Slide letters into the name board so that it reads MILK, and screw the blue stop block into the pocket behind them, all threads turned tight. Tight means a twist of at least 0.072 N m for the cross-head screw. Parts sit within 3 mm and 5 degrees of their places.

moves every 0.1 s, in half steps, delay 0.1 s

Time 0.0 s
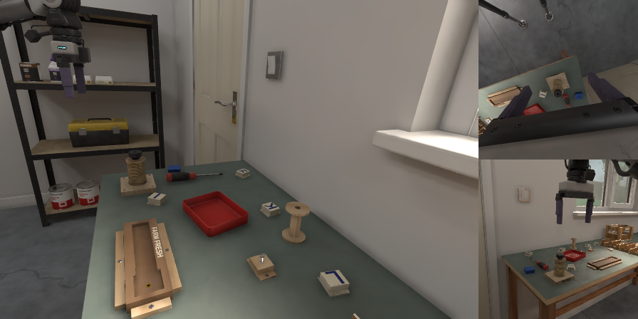C520 R389522428500600501469500595110e301486433

hold
B505500504
B519499513
B535499525
B546499532
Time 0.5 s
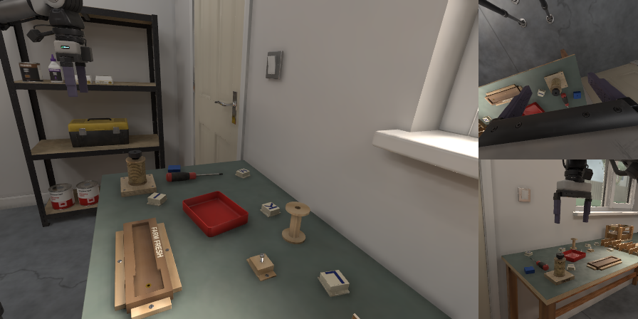C520 R392522433501600501466499594110e305486436

B546499532
B536499526
B518500514
hold
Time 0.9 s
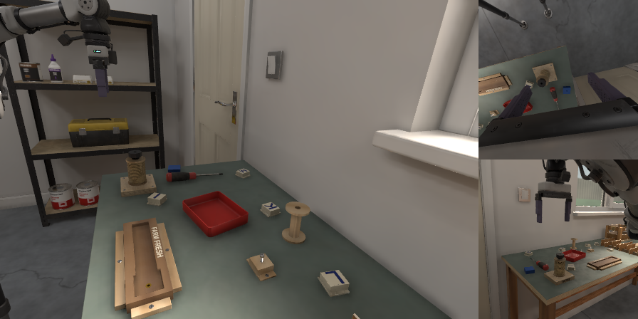C520 R401522445500600500459500591110e312486441

hold
hold
hold
hold
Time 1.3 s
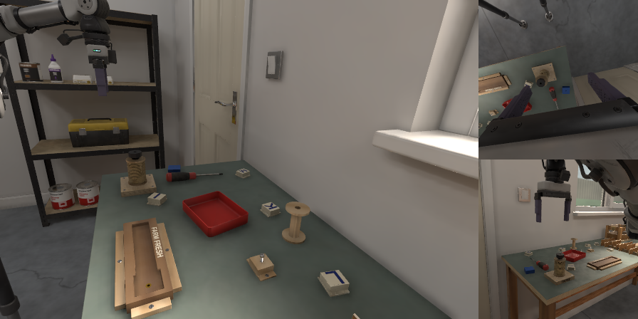C520 R400522445500600501459500591110e312486441

hold
R525512504500500500460
R556528510500498500460
R591544517500494500460e577486548
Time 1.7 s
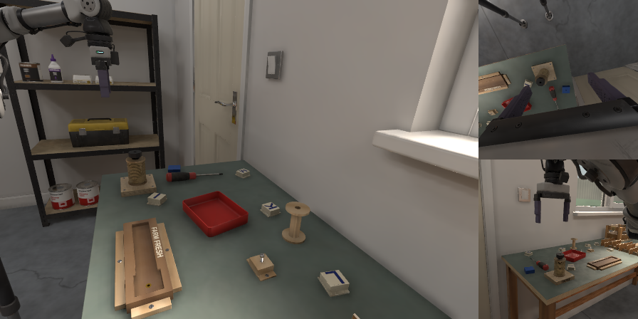C520 R405524446500600500459500591109e316486444

R609552522500492500500e597492556
R618556522500488500461e614520567
R622558522500486500500e618530563
R623560520501484498500
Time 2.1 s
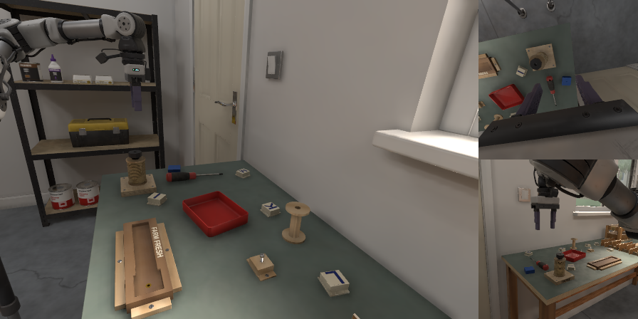C520 R428536450500600500452500588055e339488456

R622560522503484499500
R622558522503484499500
R622558522500484500500
R622560522500484500500
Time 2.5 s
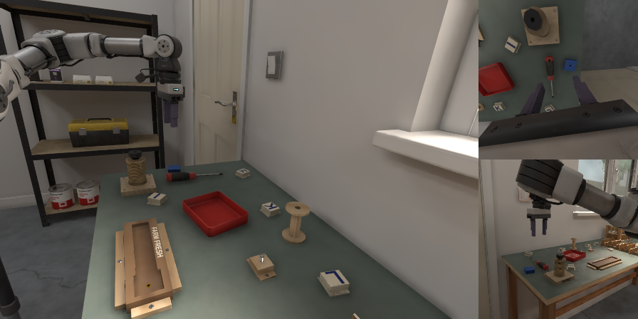C520 R453547454499600500443500582055e363492462

R622560522501484498500
R620560521501484498500
R620560521501484498500
R620562521501484498500
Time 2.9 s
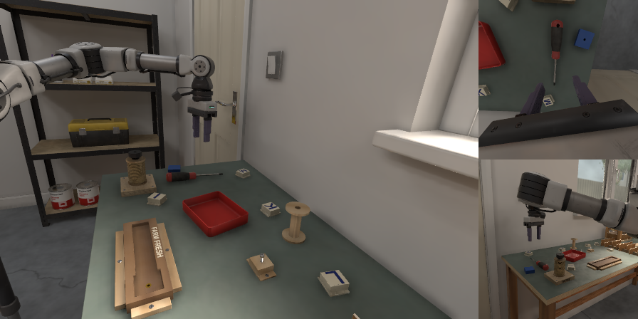C520 R478559459499600500434500575055e388499462

R620562521501486498500
R618562522501488498500
R610560520501490498500
R585552516
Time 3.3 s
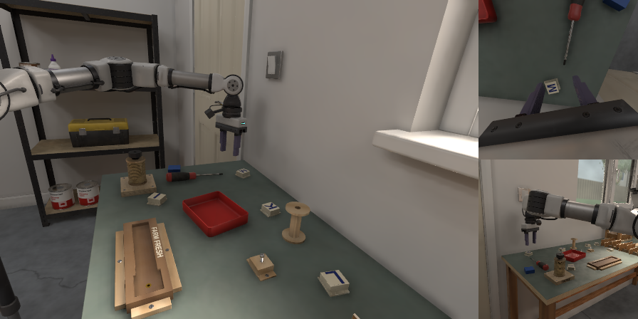C520 R502572463500600499427500569055e412509454

R558540510
R530520507501498498500
hold
hold
